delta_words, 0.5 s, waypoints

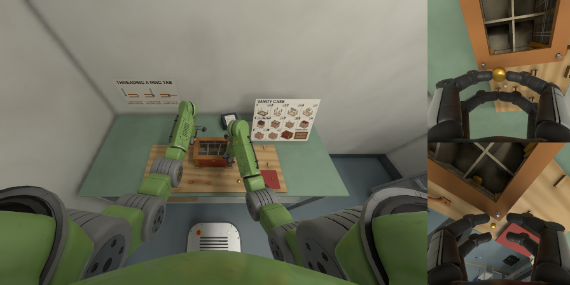R 117 736 379, 4 100 -6, 81 0 59, 25, tips 19 -21 131, 18 20 131, -18 20 131, -18 -20 131. L -138 723 503, -7 100 2, -16 1 -99, 17, tips 18 17 130, 18 -16 130, -18 -7 127, -18 7 126. Base. Head 0 56. Camera 877, 0 83 56, 100 0 0

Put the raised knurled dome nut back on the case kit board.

R left 26 up 6 away 16 tipaway 1 cw 28 open 8t500497500i500504500m500504499r500496500 L left 40 down 29 near 132 cw 37 close 15t500494498i500510495m500501500r500499500 B500500500 E501500
